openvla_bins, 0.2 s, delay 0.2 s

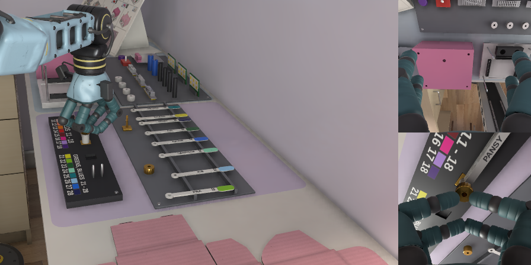R -215 4 884, -7 90 43, 56 -32 76, 9, tips 19 -13 109, 19 12 109, -19 6 107, -19 -6 107. L -273 -400 1240, -8 90 43, 38 42 -82, 112, tips 19 66 131, 19 -66 131, -19 -66 131, -19 66 131. Base. Camera 1216, 8 -90 -43

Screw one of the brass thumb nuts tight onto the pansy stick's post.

122 128 127 121 208 166 0 128 128 128 128 128 128 128 128 128 128 128 128 128 128 128 128 128 128 255 128 128 128 128 128 128 128 128 128 128 128 128 128 128 128
